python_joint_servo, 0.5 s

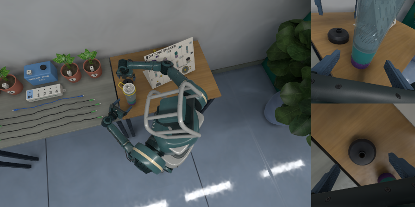R joints 64 28 -65 70 60 -94 -79, 567 -207 911, 3 -7 -100, -91 -42 1, 110. L joints 14 -1 -11 86 68 -81 106, 449 -31 892, 5 -93 -36, -100 -6 1, 100. Torso joints 454. Base. Camera -12 281 2194, 20 -32 -93, -81 -58 3
right.servo_j([1.118, 0.480, -1.135, 1.213, 1.053, -1.638, -1.378])
right.gripper.move(0.110)
left.servo_j([0.248, -0.018, -0.190, 1.506, 1.186, -1.410, 1.845])
left.gripper.move(0.100)
torso.move(0.454)
base.move(0.000, 0.000, 0.000)

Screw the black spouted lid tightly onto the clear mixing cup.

right.servo_j([1.066, 0.454, -1.097, 1.119, 1.065, -1.574, -1.288])
left.servo_j([0.252, -0.020, -0.193, 1.500, 1.187, -1.413, 1.842])
